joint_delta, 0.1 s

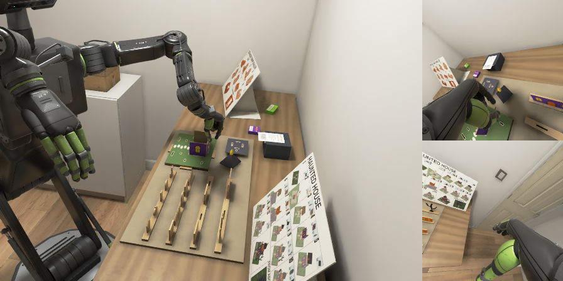R joints 101 46 -64 95 -108 98 -136, 534 -227 429, 0 0 -100, 100 0 0, 96, tips 15 -12 123, 21 106 124, 4 106 125, -13 107 122, -28 104 102. L joints 106 57 -119 106 61 -92 125, 485 389 175, 4 1 -100, -27 -96 -2, 7, tips 15 -31 124, 15 -63 125, 6 -43 74, -10 -40 66, -21 -39 60. Torso joints 455. Base. Camera 1039 -524 806, -45 73 -52, 83 56 7

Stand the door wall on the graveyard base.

L492477505469481556424501t500500501i500500500m500500500r500500500l500500500 B500500500
